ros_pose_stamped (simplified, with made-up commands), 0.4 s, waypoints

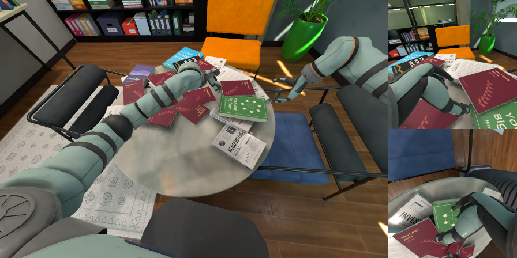R 650 -181 865, 51 67 -55, -68 -9 -73, 41, tips 13 3 104, 13 76 105, 5 37 63. L 685 47 834, 19 -60 -78, -95 -31 0, 41, tips 13 -3 104, 13 -76 105, 5 -36 62. Base. Head 13 46. Camera 188 18 1264, 49 16 -86, 22 -97 -5
right_pose: {position: {x: 0.6503, y: -0.1811, z: 0.8648}, orientation: {x: -0.736, y: 0.482, z: -0.033, w: 0.475}}
right_gripper: {position: 0.0408}
right_thumb: {thumb_x: 0.0129, thumb_y: 0.0027, thumb_z: 0.1045}
right_index: {index_x: 0.0130, index_y: 0.0757, index_z: 0.1054}
right_middle: {middle_x: 0.0051, middle_y: 0.0367, middle_z: 0.0626}
left_pose: {position: {x: 0.6854, y: 0.0472, z: 0.8345}, orientation: {x: 0.763, y: -0.554, z: 0.268, w: 0.196}}
left_gripper: {position: 0.0407}
left_thumb: {thumb_x: 0.0129, thumb_y: -0.0027, thumb_z: 0.1042}
left_index: {index_x: 0.0131, index_y: -0.0759, index_z: 0.1049}
left_middle: {middle_x: 0.0054, middle_y: -0.0362, middle_z: 0.0620}
base: {forward: 0.0000, left: 0.0000, turn_left: 0.000}
head: {pan: 0.229, tilt: 0.804}

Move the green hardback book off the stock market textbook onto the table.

right_pose: {position: {x: 0.6656, y: -0.1985, z: 0.8543}, orientation: {x: -0.607, y: 0.656, z: -0.002, w: 0.448}}
right_gripper: {position: 0.0406}
right_thumb: {thumb_x: 0.0129, thumb_y: 0.0034, thumb_z: 0.1044}
right_index: {index_x: 0.0130, index_y: 0.0762, index_z: 0.1052}
right_middle: {middle_x: 0.0051, middle_y: 0.0374, middle_z: 0.0624}
left_pose: {position: {x: 0.6854, y: 0.0474, z: 0.8345}, orientation: {x: 0.763, y: -0.554, z: 0.268, w: 0.197}}
left_gripper: {position: 0.0405}
left_thumb: {thumb_x: 0.0129, thumb_y: -0.0027, thumb_z: 0.1041}
left_index: {index_x: 0.0131, index_y: -0.0761, index_z: 0.1049}
left_middle: {middle_x: 0.0053, middle_y: -0.0361, middle_z: 0.0628}
base: {forward: -0.0002, left: 0.0001, turn_left: 0.000}
